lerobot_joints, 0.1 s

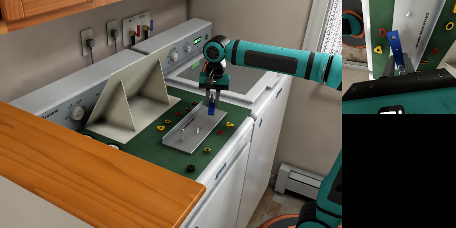R joints -5 -11 102 -1 89 69, 544 38 100, 0 -1 -100, 90 43 0, 23. Camera 56 1133 743, 45 -73 -51, -84 -54 3
{"j1.pos": -4.9, "j2.pos": -10.8, "j3.pos": 101.9, "j4.pos": -0.8, "j5.pos": 88.7, "j6.pos": 69.3, "grip.pos": 21}

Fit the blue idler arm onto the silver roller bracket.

{"j1.pos": -8.0, "j2.pos": -10.3, "j3.pos": 102.6, "j4.pos": -0.1, "j5.pos": 87.6, "j6.pos": 85.1, "grip.pos": 0}
